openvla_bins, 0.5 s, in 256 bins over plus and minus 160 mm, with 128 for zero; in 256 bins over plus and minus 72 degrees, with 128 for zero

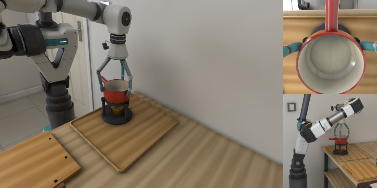R -108 -25 729, -9 86 51, 94 -9 32, 119, tips 0 -64 199, 58 34 199, -57 34 200. Camera 518, 9 -86 -51

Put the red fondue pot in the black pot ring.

128 128 128 128 128 128 185 128 110 128 154 143 129 102 141 129
